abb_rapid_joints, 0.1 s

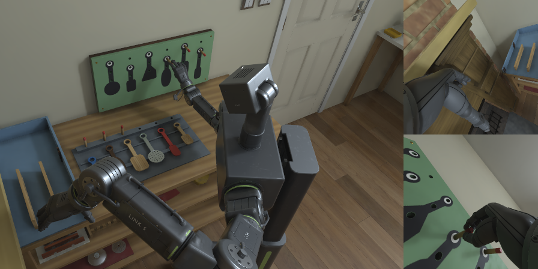R joints -10 29 54 69 17 39 -8, 308 -764 255, 48 -88 2, 22 14 96, 4, tips 13 29 104, 20 45 105, 5 47 105, -9 36 47, -18 35 42. L joints 158 53 -131 96 107 -74 35, 505 292 547, 0 0 -100, -100 0 0, 81, tips 13 10 103, 18 -89 104, 3 -90 105, -11 -90 102, -24 -88 86. Torso joints 772. Base. Camera 281 711 1276, -8 -70 -71, -99 1 10
T_ROB_R: MoveAbsJ [-10.1,29.3,54.3,69.4,16.5,39.0,-8.4], vmax, fine, tool0;
T_ROB_R: g_MoveTo 4.0;
T_ROB_R: Set_thumb [12.7,29.2,103.8];
T_ROB_R: Set_index [20.1,45.1,104.7];
T_ROB_R: Set_middle [5.3,46.5,104.9];
T_ROB_R: Set_ring [-8.8,35.9,47.2];
T_ROB_R: Set_little [-18.3,35.1,42.4];
T_ROB_L: MoveAbsJ [157.8,52.6,-130.7,96.2,107.2,-73.6,34.7], vmax, fine, tool0;
T_ROB_L: g_MoveTo 80.6;
T_ROB_L: Set_thumb [12.6,10.3,103.3];
T_ROB_L: Set_index [17.7,-89.0,104.3];
T_ROB_L: Set_middle [3.4,-89.5,105.2];
T_ROB_L: Set_ring [-10.5,-90.1,102.1];
T_ROB_L: Set_little [-23.7,-87.9,85.7];
Set_torso [772.3];
Set_base [0.0,0.0,0.0];

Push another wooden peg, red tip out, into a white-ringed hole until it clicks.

T_ROB_R: MoveAbsJ [-9.8,29.7,54.2,68.8,16.5,39.1,-8.4], vmax, fine, tool0;
T_ROB_R: g_MoveTo 0.0;
T_ROB_R: Set_thumb [13.6,38.4,100.5];
T_ROB_R: Set_index [19.1,41.8,103.6];
T_ROB_R: Set_middle [4.8,41.5,102.7];
T_ROB_R: Set_ring [-9.0,36.1,47.2];
T_ROB_R: Set_little [-18.0,35.1,42.3];
Set_base [-0.1,-0.2,0.0];
